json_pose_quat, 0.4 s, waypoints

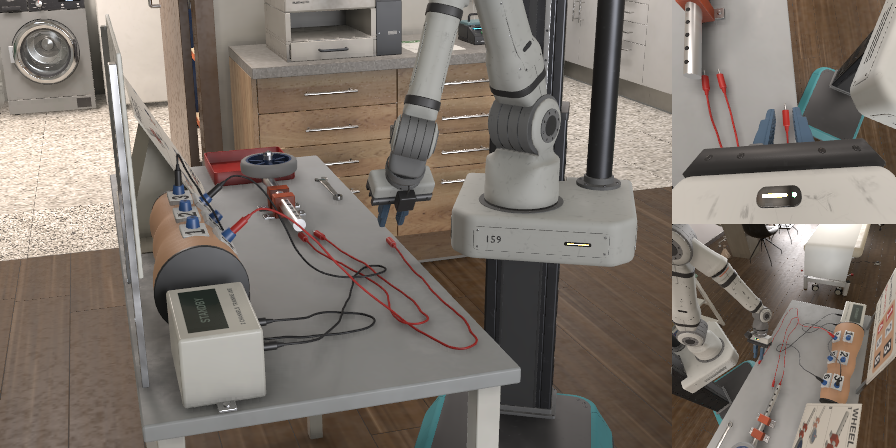R 246 -226 55, -49 -28 -83, -48 88 -1, 24. Base. Camera 1863 97 624, -91 -24 -33, -25 97 -3
{"arm": {"position": [0.246, -0.226, 0.055], "rotation": [0.283, 0.235, -0.927, 0.078], "gripper": 0.024}, "base": [0.000, 0.000, 0.000]}

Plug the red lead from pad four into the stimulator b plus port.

{"arm": {"position": [0.247, -0.225, 0.014], "rotation": [0.284, 0.233, -0.927, 0.074]}, "base": [0.000, 0.000, -0.001]}
